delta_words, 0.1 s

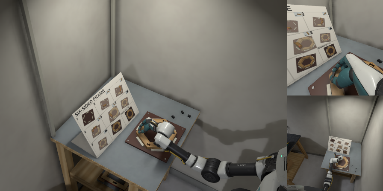R 78 1335 1072, -61 79 2, 1 -1 100, 5, tips 15 32 124, 16 60 126, 7 45 63, -10 43 56, -22 42 51. Base. Camera 1390, 5 70 71, 100 -7 0

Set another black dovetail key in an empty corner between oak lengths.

R right 1 down 4 away 1 close 5t502511497i502489497m500500500r500500500l500500500 B500500500
